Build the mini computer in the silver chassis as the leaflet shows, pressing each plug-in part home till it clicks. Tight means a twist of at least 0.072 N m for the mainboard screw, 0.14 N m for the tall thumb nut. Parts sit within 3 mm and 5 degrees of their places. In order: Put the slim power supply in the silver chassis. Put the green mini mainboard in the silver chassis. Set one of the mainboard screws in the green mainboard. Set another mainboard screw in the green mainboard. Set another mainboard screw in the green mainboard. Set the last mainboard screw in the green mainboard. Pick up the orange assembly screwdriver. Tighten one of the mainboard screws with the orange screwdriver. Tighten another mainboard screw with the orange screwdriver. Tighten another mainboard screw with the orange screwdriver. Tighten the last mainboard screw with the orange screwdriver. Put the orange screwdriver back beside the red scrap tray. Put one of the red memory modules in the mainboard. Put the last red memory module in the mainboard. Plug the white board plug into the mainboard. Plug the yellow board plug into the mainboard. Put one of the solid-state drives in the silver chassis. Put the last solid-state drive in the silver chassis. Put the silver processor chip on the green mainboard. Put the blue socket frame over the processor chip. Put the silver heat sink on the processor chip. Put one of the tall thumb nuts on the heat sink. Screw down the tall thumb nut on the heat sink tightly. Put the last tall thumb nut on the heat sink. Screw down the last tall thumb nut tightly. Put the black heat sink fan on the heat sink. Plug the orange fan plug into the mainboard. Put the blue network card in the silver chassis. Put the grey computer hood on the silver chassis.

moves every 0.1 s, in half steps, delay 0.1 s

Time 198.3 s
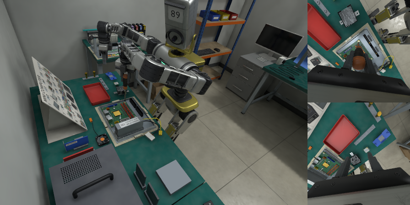C540 R440642508500600500496500600052e460609573 L478648466500600500600500491028e511585403

L500500500500388500500
L500500500501390502500e510472509
L500500500501390502500
L500498500500388500500e512470512
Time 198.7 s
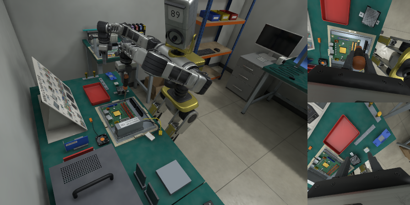C540 R440642508500600500496500600052e460609573 L478648466499600500574501568028e513579405

L500498500502388499500
L499500498500388500500e515468515
L501500497500390500500
L500498500500390500500e516466522
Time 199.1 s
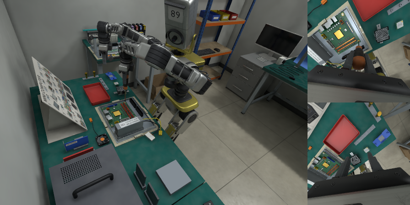C540 R440642508500600500496500600052e460609573 L478648466500600499499501600028e516573408

L501500502501388502500
L500500500501390502500e517466525
L502500499500402500500
L500498500500418500500
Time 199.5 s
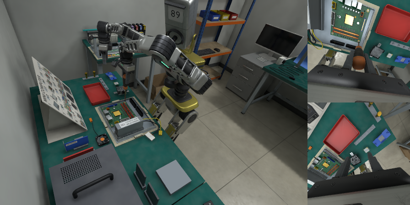C540 R440642508500600500496500600052e460609573 L478648466500600499428500569028e519566413

L500500500500452500500
L500504500
L502510499500498500500
L500512500500504500500
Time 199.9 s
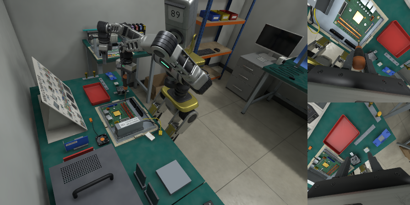C540 R440642508500600500496500600052e460609573 L478649466499600499415500552028e520565415

L500508500500526500500e495506498
L500508500500552500500e491514489
L500508500500580500500e486526478
L500508500499602498500e482534473
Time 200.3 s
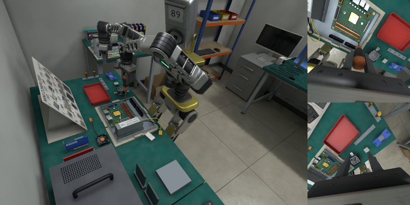C540 R440642508500600500496500600052e460609573 L478649466499600499438500578028e518567413

L500508500501612497500e482536473
L499508498501614497500e483536475
L500508500499614498500e483538477
L500508500500614500500e482538479
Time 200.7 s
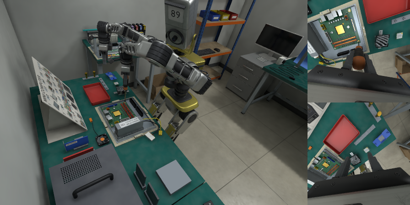C540 R440642508500600500496500600052e460609573 L478649466499600499516501599028e515574408

L500508500500612500500e485536480
L500508500499612498500e487536484
L500508500499614498500e487534486
L500508500499614498500e488532488
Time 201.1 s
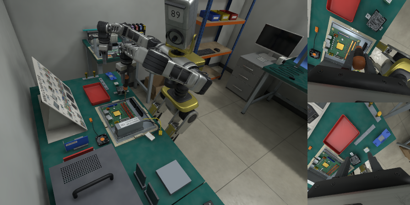C540 R440642508500600500496500600052e460609573 L478649466499600499584501555028e512581404

L500508500500614500500e489532490
L500508500500614500500e491532489
L500508500499614498500e492530491
L499508498501612497500e492530491
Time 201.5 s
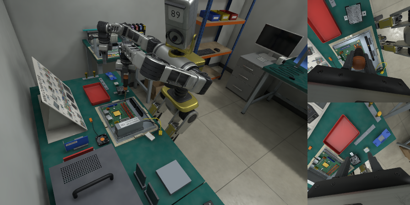C540 R440642508500600500496500600052e460609573 L478649466499600499597500474028e511586403

L499508498502612499500e492528492
L500508500500614500500e494526492
L500508500500614500500e493526494
L500508500500614500500e493526494
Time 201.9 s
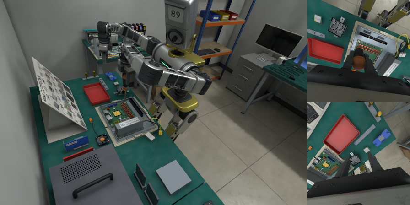C540 R440642508500600500496500600052e460609573 L478649466500600499546500411028e509591401

L500508500500614500500e495526493
L500508500500614500500e496524495
L500508500501612497500e496524495
L499508498501610497500e496522495
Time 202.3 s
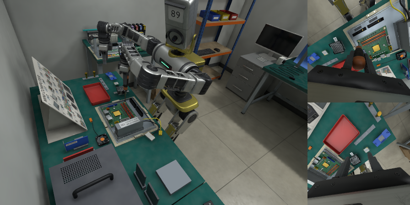C540 R440642508500600500496500600052e460609573 L478649466500600499465499406028e508595401

L500508500502592499500
L500508500500570500500
L500508500500540500500
hold
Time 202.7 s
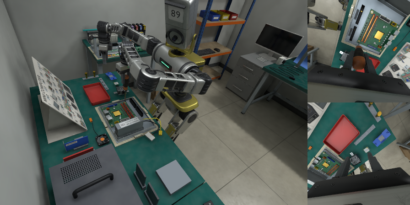C540 R440642508500600500496500600052e460609573 L478649466499600499424499435028e508598400

hold
L500500500502496499500
L500492500502486499500
L500492500502458499500
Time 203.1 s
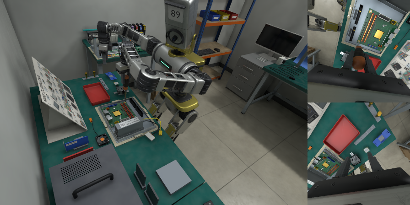C540 R440642508500600500496500600052e460609573 L478649466500600500426499433028e508598400

L500494500500430500500e503482503
L500498500500408500500
L499498503500396500500
L500500500500390500500e504478505
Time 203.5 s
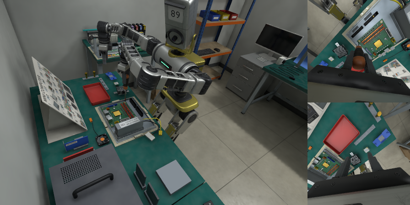C540 R440642508500600500496500600052e460609573 L478648466500600500481500402028e508595401

L500500500500390500500
L500500500500390500500
L498500501500388500500e506478504
L500500500500388500500
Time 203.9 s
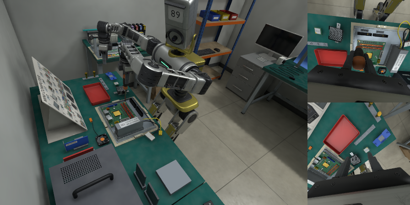C540 R440642508500600500496500600052e460609573 L478648466500600500560500420028e510590402

L500500500500390500500
L499500498500390500500e509474505
L499500498500388500500
L500498500501388502500
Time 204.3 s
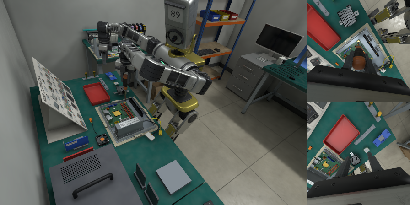C540 R440642508500600500496500600052e460609573 L478648466500600500600500491028e511585403

L500498500500388500500e508472509
L500500500500388500500
L500500500500390500500e512470512
L500500500500390500500
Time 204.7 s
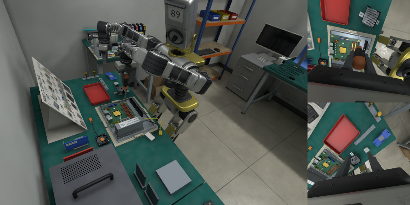C540 R440642508500600500496500600052e460609573 L478648466500600500574500567028e513579405

L500498500500388500500e513468516
L500498500500388500500
L500500500501390502500e516466517
L500500500501390502500
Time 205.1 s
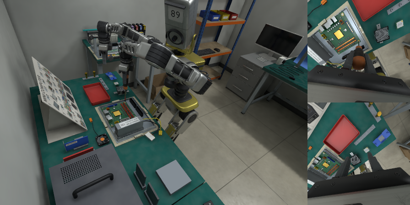C540 R440642508500600500496500600052e460609573 L478648466500600500500500600028e516572409

L502500499500390500500e517468523
L502500499502400499500
L500498500500418500500
L500500500500452500500e509484516
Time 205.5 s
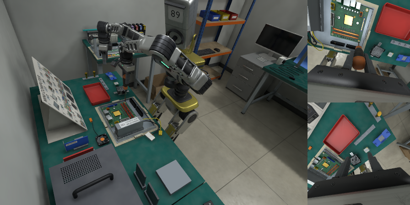C540 R440642508500600500496500600052e460609573 L478648466500600500433500574028e519566413

L500504500
L500510500
L500512500500506500500
L500508500500538500500
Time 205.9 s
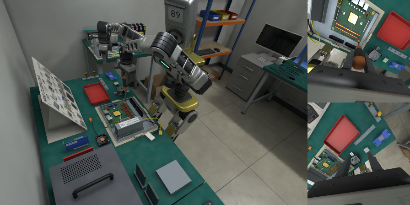C540 R440642508500600500496500600052e460609573 L478649466500600499429500570028e519565414

L500508500500572500500
L500508500500596500500e483530477
L500508500499608498500e483532477
L500508500499612498500e483536477
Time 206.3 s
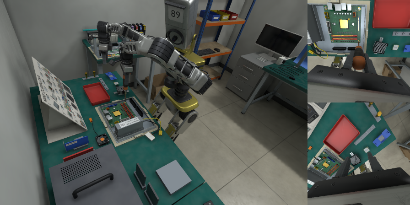C540 R440642508500600500496500600052e460609573 L478649466499600499485501599028e516571410

L499508498501614497500e483536477
L499508498501614497500e484536478
L500508500500614500500e486536482
L500508500500612500500e487536484
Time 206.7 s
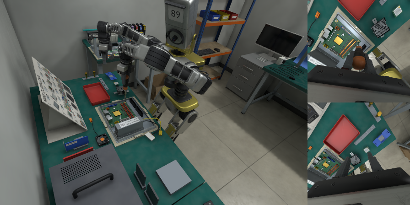C540 R440642508500600500496500600052e460609573 L478649466500600499564501577028e514578406

L500508500500612500500e487534486
L500508500500614500500e488532488
L500508500500614500500e489532490
L500508500500614500500e489534490
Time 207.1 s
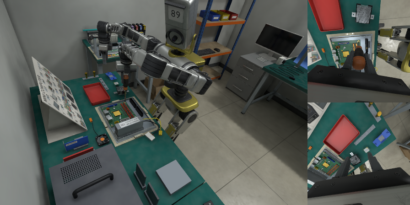C540 R440642508500600500496500600052e460609573 L478649466499600499600501505028e511584403

L500508500500614500500e492530491
L500508500500614500500e492528492
L500508500499612498500e492528492
L499508498501612497500e492528492
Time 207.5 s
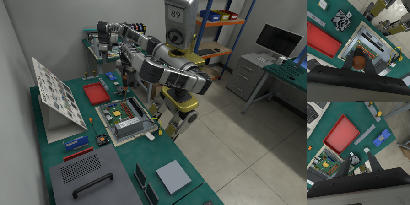C540 R440642508500600500496500600052e460609573 L478649466499600499571500429028e510589402

L499508498502614499500e494528492
L500508500500614500500e495526493
L500508500500614500500e494526496
L500508500500612500500e496522495
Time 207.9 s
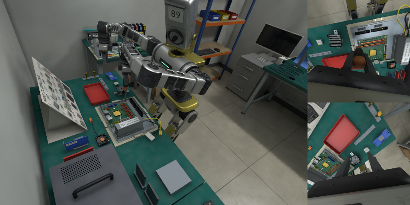C540 R440642508500600500496500600052e460609573 L478649466499600499495499400028e509594401

L499508498502612499500e496522495
L499508498501604497500e496524495
L500508500501590497500e497520497
L500508500500554500500
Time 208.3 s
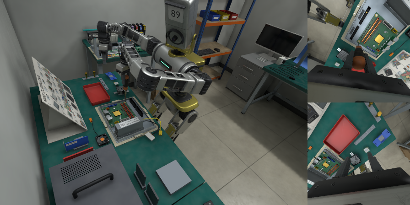C540 R440642508500600500496500600052e460609573 L478649466500600499428499430028e508597400

L500508500500520500500
L500508500
hold
L500506500
L500500500502496499500
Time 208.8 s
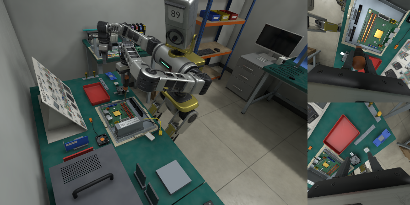C540 R440642508500600500496500600052e460609573 L478649466499600499423499437028e508597401

L500492500502486499500
L500492500502458499500
L500494500500430500500
L500498500500408500500e503482503
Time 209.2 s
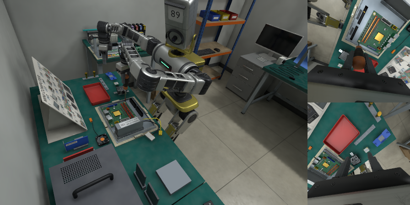C540 R440642508500600500496500600052e460609573 L478648466500600500445500417028e508596400

L500500500500396500500
L500500500500390500500e505478502
L498500501500390500500
L498500501500390500500
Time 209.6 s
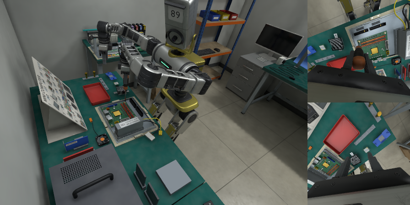C540 R440642508500600500496500600052e460609573 L478648466500600500522500402028e509592401

L500500500500388500500e506478504
L500498500500388500500
L500498500501388502500e509472505
L500500500500390500500
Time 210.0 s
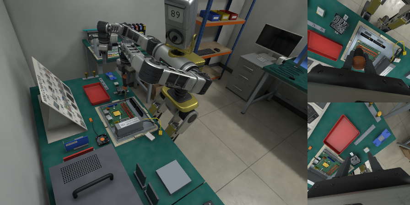C540 R440642508500600500496500600052e460609573 L478648466500600500587500451028e511587402

L499500498500390500500e508474508
L498500501500388500500
L500500500500388500500e509472511
L502500499500390500500
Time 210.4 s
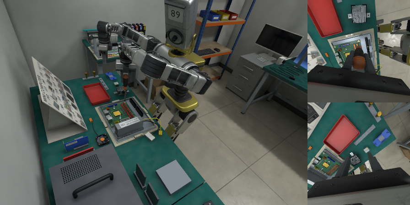C540 R440642508500600500496500600052e460609573 L478648466500600499595500531028e512581404

L500498500501390502500e512470512
L500500500500388500500
L500500500500388500500e513468516
L500498500500388500500
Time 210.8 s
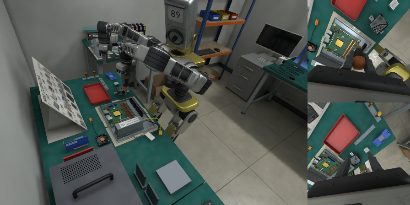C540 R440642508500600500496500600052e460609573 L478648466500600499541501591028e515575407

L502498499501390502500e517466519
L500500500503390501500
L500500500502390499500e517466525
L500500500500400500500
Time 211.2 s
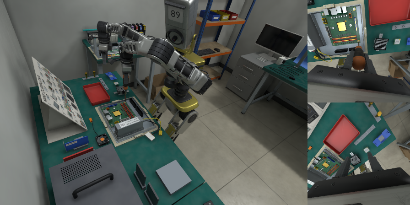C540 R440642508500600500496500600052e460609573 L478648466500600500460500592028e518568412

L500500500500418500500
L502502499500452500500
L500502500
L500508500
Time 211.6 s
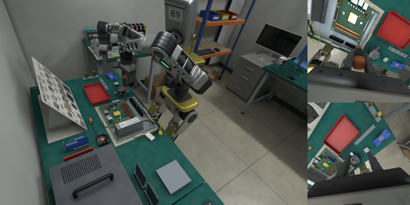C540 R440642508500600500496500600052e460609573 L478649466500600500428500569028e520565414

L500512500500506500500
L500508500500536500500
L500508500500572500500e488522481
L500508500502596499500e485528476
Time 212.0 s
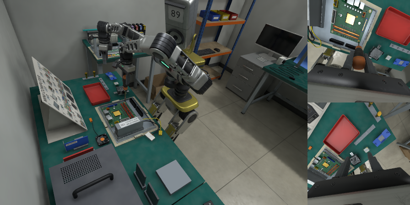C540 R440642508500600500496500600052e460609573 L478649466499600499449500586028e518567413

L500508500500608500500e483534475
L500508500500612500500e483536475
L499508498499614498500e483538477
L500508500499614498500e484536478
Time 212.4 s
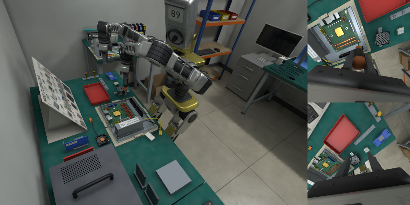C540 R440642508500600500496500600052e460609573 L478649466499600499527501596028e515574408

L500508500499614498500e485536480
L500508500499614498500e487534484
L499508498501612497500e487536484
L499508498502612499500e489532485
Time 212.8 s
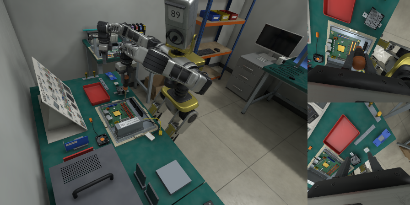C540 R440642508500600500496500600052e460609573 L478649466500600499589501545028e512580404

L500508500500614500500e490532487
L501508502500614500500e490530491
L500508500500614500500e490530491
L500508500500614500500e492530491
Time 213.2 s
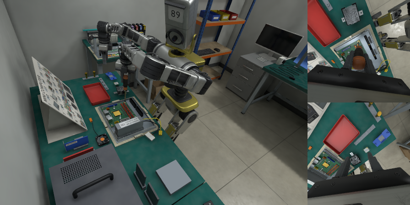C540 R440642508500600500496500600052e460609573 L478649466500600499593500464028e511586403

L500508500500614500500e492530492
L500508500500612500500e492530492
L500508500502612499500e494526492
L499508498502614499500e495524493
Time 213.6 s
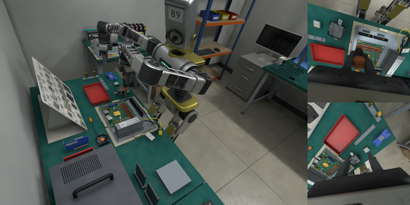C540 R440642508500600500496500600052e460609573 L478649466499600499536499407028e509591401

L500508500502614499500e495526493
L500508500500614500500e494526496
L500508500500612500500e496522495
L500508500502604499500e496522495
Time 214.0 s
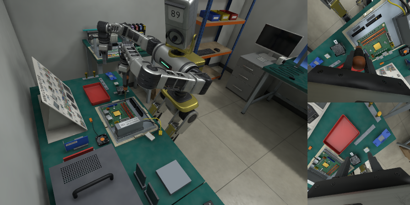C540 R440642508500600500496500600052e460609573 L478649466499600499455499411028e508595401

L499508498501588497500e497518497
L500508500502554499500e498514496
hold
hold
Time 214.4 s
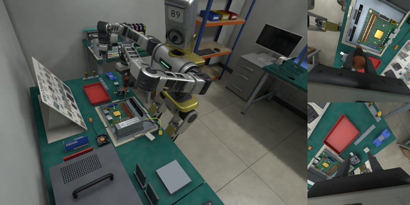C540 R440642508500600500496500600052e460609573 L478649466499600499423499436028e508597400

L500508500502502499500
hold
hold
L500500500502494499500
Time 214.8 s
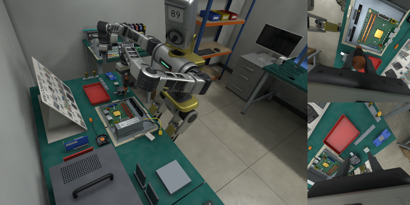C540 R440642508500600500496500600052e460609573 L478649466499600499422499437028e508597400

L500492500502484499500
L500492500502458499500
L500494500500432500500
L500498500500410500500e502482506
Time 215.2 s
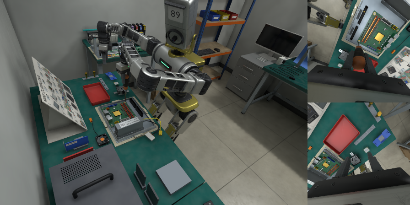C540 R440642508500600500496500600052e460609573 L478648466499600500445500417028e508596400

L498500501500396500500
L498500501500390500500e504478505
L500500500500388500500
L500500500500388500500
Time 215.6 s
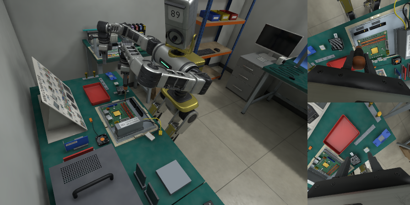C540 R440642508500600500496500600052e460609573 L478648466500600500522500402028e509591401

L500500500500390500500e506478504
L498498501500390500500
L500498500500388500500e508472508
L500500500500388500500
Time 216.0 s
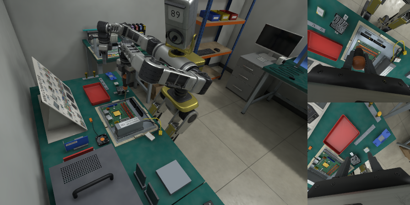C540 R440642508500600500496500600052e460609573 L478648466500600500587500451028e511586402

L500500500500390500500e509474507
L500500500500390500500
L500498500501388502500e510470509
L500500500501388502500
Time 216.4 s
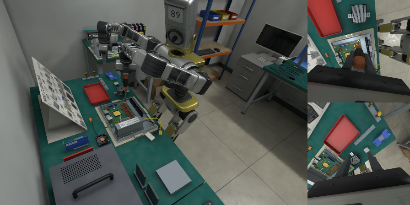C540 R440642508500600500496500600052e460609573 L478648466500600500595500531028e513581404

L500500500500388500500e513468514
L500500500500390500500
L500498500500390500500e513468516
L502500499502388499500
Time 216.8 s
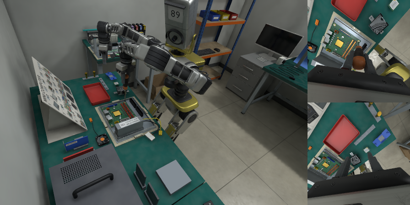C540 R440642508500600500496500600052e460609573 L478648466500600499541501591028e515574407

L499500498501388502500e517468519
L500500500500390500500
L500498500500392500500e518466527
L500498500500400500500
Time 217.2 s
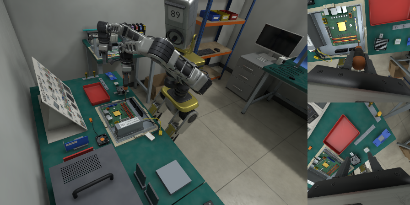C540 R440642508500600500496500600052e460609573 L478648466500600500460500592028e518567412

L502500499500418500500
L500502500501452502500
L500504500
L500508500500498500500
